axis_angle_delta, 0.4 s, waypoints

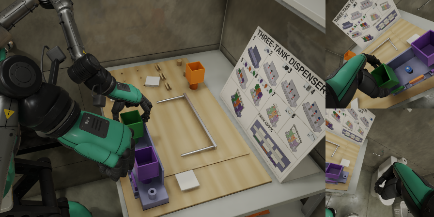R 313 -317 323, 0 1 -100, 90 -44 -1, 0, tips 15 37 123, 18 49 125, 7 44 68, -10 41 61, -22 40 55. L 430 -34 132, -1 1 -100, -99 11 1, 67, tips 15 -5 124, 24 -88 125, 6 -87 125, -10 -41 62, -22 -39 57. Base. Camera 268 -615 729, 30 67 -68, 91 -41 0

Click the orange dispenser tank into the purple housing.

right position: 0.0 0.0 0.0; thumb: 0.1 0.3 -0.1; index: -0.1 0.2 0.0; middle: 0.0 0.0 0.0; ring: 0.0 0.0 0.0; little: 0.0 0.0 0.0
left position: 1.1 0.6 4.2; gripper: 6.7; thumb: 0.0 0.1 0.0; index: 0.0 0.0 0.0; middle: 0.0 0.0 0.0; ring: 0.0 0.0 0.3; little: 0.0 0.0 0.3
base: 0.0 0.0 0.0
